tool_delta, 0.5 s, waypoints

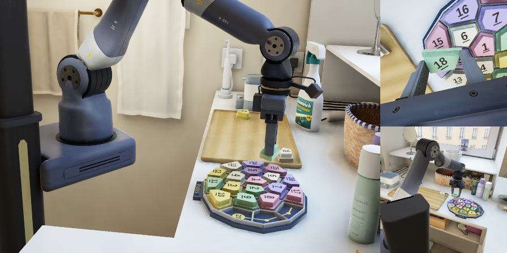R 192 328 952, 0 100 0, -25 1 -97, 50. Base. Camera 414, 1 29 96, 100 -4 0

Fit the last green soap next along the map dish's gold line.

R539615509499500514496 B500500500
